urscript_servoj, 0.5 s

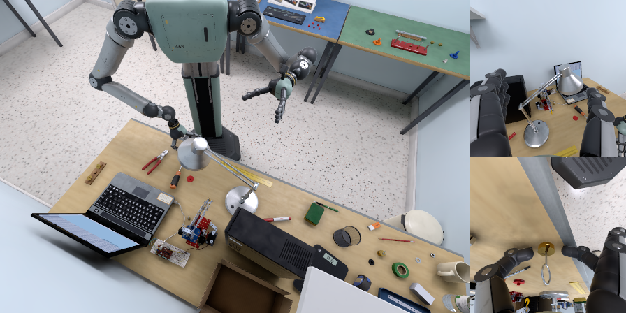R joints 6 47 -59 119 -30 -57 -30, 323 -115 2, 29 22 -93, -63 78 -1, 41, tips 0 -30 129, 23 98 133, 0 28 130, -23 103 129. L joints -6 38 39 135 -63 11 152, 482 247 494, 67 -73 -7, -74 -66 -13, 126, tips 0 76 145, 23 -74 147, 0 -74 147, -23 -74 147. Torso joints 822. Base. Camera 997 87 1073, -48 7 -88, 9 100 3
servoj([0.1104, 0.8186, -1.0366, 2.0785, -0.5232, -0.9870, -0.5170]) # right
rq_move(172) # right
set_thumb([0.000, -0.030, 0.129]) # right
set_index([0.023, 0.098, 0.133]) # right
set_middle([0.000, 0.028, 0.130]) # right
set_ring([-0.023, 0.103, 0.129]) # right
servoj([-0.0988, 0.6672, 0.6763, 2.3638, -1.1064, 0.1999, 2.6470]) # left
rq_move(0) # left
set_thumb([0.000, 0.076, 0.145]) # left
set_index([0.023, -0.074, 0.147]) # left
set_middle([0.000, -0.074, 0.147]) # left
set_ring([-0.023, -0.074, 0.147]) # left
set_torso([0.822])
set_base([0.000, 0.000, 0.0000])

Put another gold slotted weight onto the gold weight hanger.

servoj([0.1129, 0.8208, -1.0050, 2.1187, -0.6067, -1.0110, -0.4500]) # right
rq_move(179) # right
set_thumb([0.000, -0.028, 0.129]) # right
set_index([0.023, 0.104, 0.127]) # right
set_middle([0.000, 0.028, 0.131]) # right
set_ring([-0.023, 0.103, 0.128]) # right
set_base([0.000, 0.000, 0.0001])
